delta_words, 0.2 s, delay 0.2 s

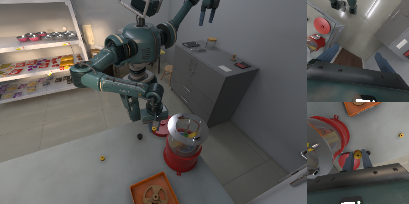R 11 531 414, 1 100 0, -96 1 -28, 24. L 325 198 972, 0 100 0, 70 0 72, 110. Base. Camera 775, 1 66 75, 100 -1 0

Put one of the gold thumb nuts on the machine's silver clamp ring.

R right 58 up 74 near 18 ccw 17 close 22
